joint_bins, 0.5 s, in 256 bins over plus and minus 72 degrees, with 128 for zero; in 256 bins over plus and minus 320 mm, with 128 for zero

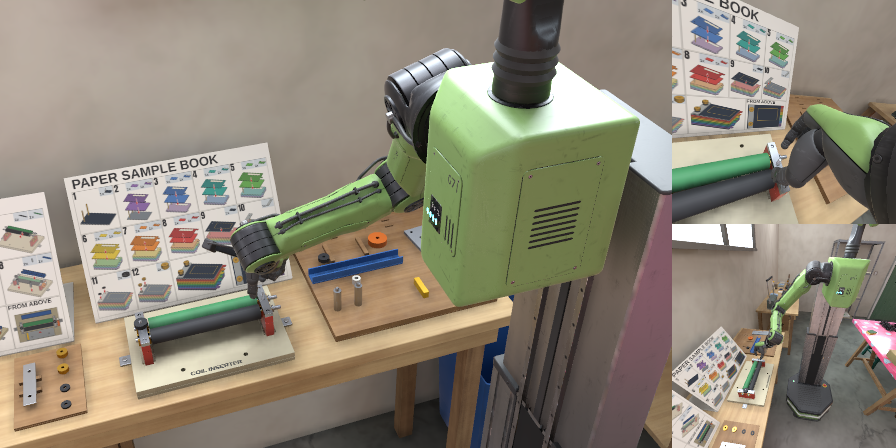R joints -19 37 107 -106 137, 267 -465 122, 15 -15 -98, -59 -80 3, 19, tips 15 23 124, 16 71 126, 7 44 74, -10 40 66. Torso joints 899. Base. Camera 456 631 1052, -25 -77 -58, -95 31 -1

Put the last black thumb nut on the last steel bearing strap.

128 128 128 128 128 52 128 128 128 128 128 128 128 128 128 128 128 128 128 96 128 128
